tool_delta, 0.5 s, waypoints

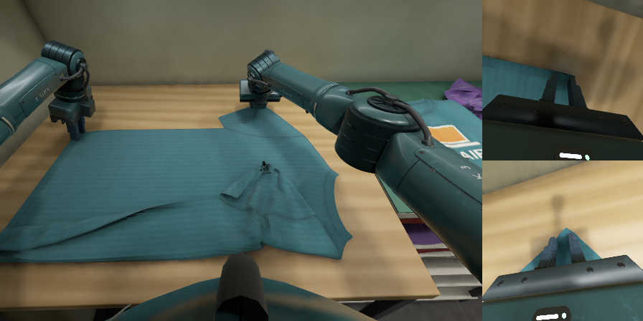R 51 404 638, 0 80 60, 100 0 0, 24. L -443 405 501, -34 94 1, -1 -1 100, 21. Base. Head 0 46. Camera 1222, 0 72 70, 100 0 0

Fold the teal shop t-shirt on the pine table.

R498500502500499500487 L500496503500500500490 B500500500 E500501
